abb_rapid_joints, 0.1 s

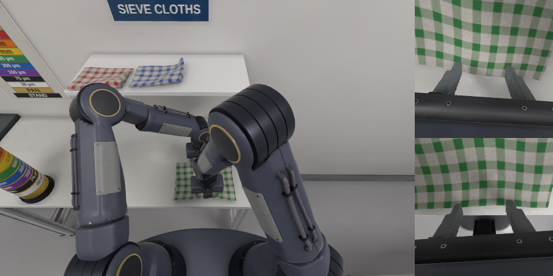R joints -55 54 -23 120 9 22 26, 318 2 42, 0 0 -100, 8 -100 0, 66. L joints -4 59 24 96 -55 51 -112, 462 28 42, 0 0 -100, -9 100 1, 66. Torso joints 542. Base. Head 0 52. Camera 49 1 748, 61 0 -79, 0 -100 0
T_ROB_R: MoveAbsJ [-55.4,54.2,-23.4,119.5,8.9,22.0,25.7], vmax, fine, tool0;
T_ROB_R: g_MoveTo 66.4;
T_ROB_L: MoveAbsJ [-4.0,59.0,24.1,95.5,-55.1,51.3,-112.3], vmax, fine, tool0;
T_ROB_L: g_MoveTo 66.4;
Set_torso [541.5];
Set_base [0.0,0.0,0.0];
Set_head [0.0,52.1];

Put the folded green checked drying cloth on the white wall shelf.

T_ROB_R: MoveAbsJ [-56.3,55.9,-23.3,117.9,10.6,22.4,28.1], vmax, fine, tool0;
T_ROB_L: MoveAbsJ [-4.7,60.3,24.4,94.7,-56.0,50.7,-113.5], vmax, fine, tool0;
Set_base [0.1,-0.2,0.0];
